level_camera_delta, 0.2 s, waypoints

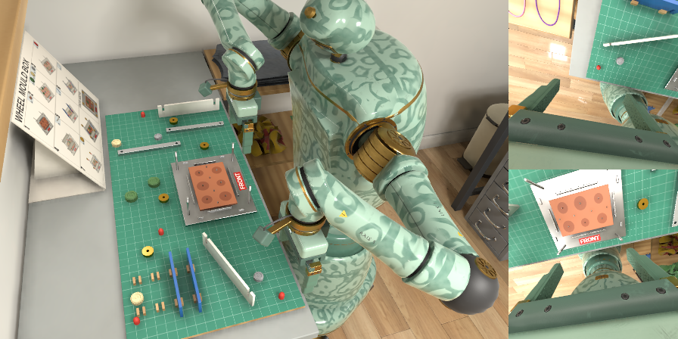R 7 686 820, 1 100 0, -29 0 96, 110. L 124 689 454, 1 100 0, -30 0 96, 110. Base. Camera 867, 4 70 71, 100 -6 0

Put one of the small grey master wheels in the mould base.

R501506501500500501500 L498510500501500499500 B500500501
